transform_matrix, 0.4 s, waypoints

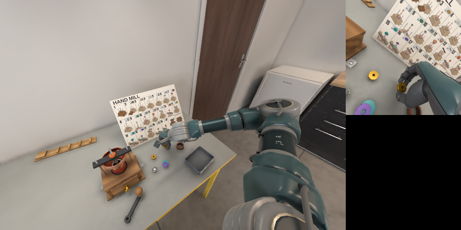R 481 -245 56, 1 0 -100, 100 2 1, 19, tips 15 29 124, 24 63 125, 6 63 125, -10 40 60, -21 40 54. Base. Camera 124 -54 586, 66 -44 -61, -56 -83 0
matrix: -0.017 1.000 0.006 0.481 1.000 0.017 0.002 -0.245 0.001 0.006 -1.000 0.056; gripper: 0.019; thumb: 0.015 0.029 0.124; index: 0.024 0.063 0.125; middle: 0.006 0.063 0.125; ring: -0.010 0.040 0.060; little: -0.021 0.040 0.054
base: 0.000 0.000 0.000

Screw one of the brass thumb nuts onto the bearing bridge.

matrix: -0.170 0.985 0.005 0.482 0.985 0.170 0.003 -0.175 0.002 0.005 -1.000 0.133; gripper: 0.004; thumb: 0.016 0.045 0.119; index: 0.023 0.057 0.123; middle: 0.006 0.057 0.122; ring: -0.010 0.042 0.056; little: -0.021 0.041 0.051
